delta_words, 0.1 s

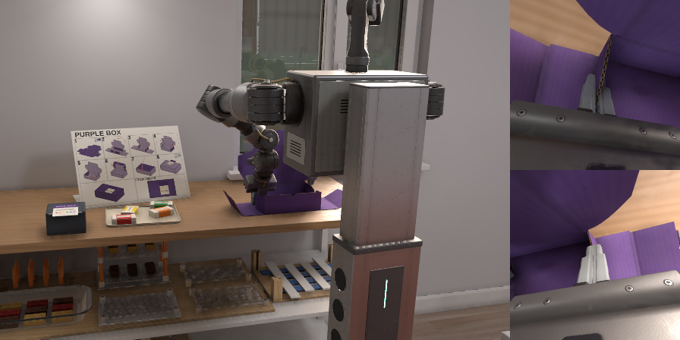R 233 562 2116, -20 85 49, 95 4 32, 0. L 17 624 2035, -17 86 48, 94 0 33, 2. Base. Camera 647, 1 24 97, 100 -3 0

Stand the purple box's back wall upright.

R right 1 away 1 tipaway 0 open 4 L down 8 away 1 tipaway 2 close 2 B500500500
